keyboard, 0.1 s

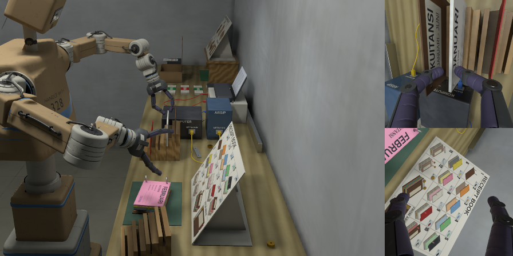R -80 626 1332, 70 50 50, 25 -84 49, 126, tips 0 -74 146, 0 74 147. L -100 663 1851, 41 90 -12, -91 40 -8, 17, tips 0 17 146, 0 -16 147. Base. Camera 859, 1 37 93, 100 -2 0

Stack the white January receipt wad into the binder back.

L> f8
